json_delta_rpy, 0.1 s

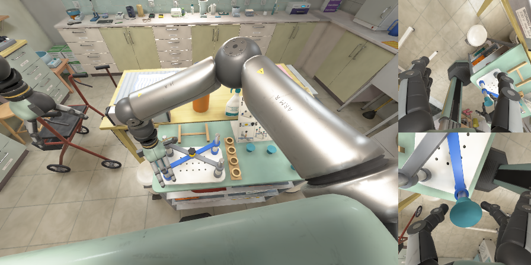R 403 112 193, -10 -5 -99, -94 -31 11, 63, tips 0 -42 145, 23 101 131, 0 39 147, -23 102 130. L 517 429 365, -1 0 -100, 65 -76 -1, 126, tips 0 76 145, 23 -74 147, 0 -74 147, -23 -74 147. Base. Camera 128 -9 760, 59 -10 -80, -16 -99 0

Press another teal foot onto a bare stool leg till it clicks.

{"right": {"grip": 0.51, "index": {"index_x": 0.0, "index_y": -1.1, "index_z": 0.1}}}
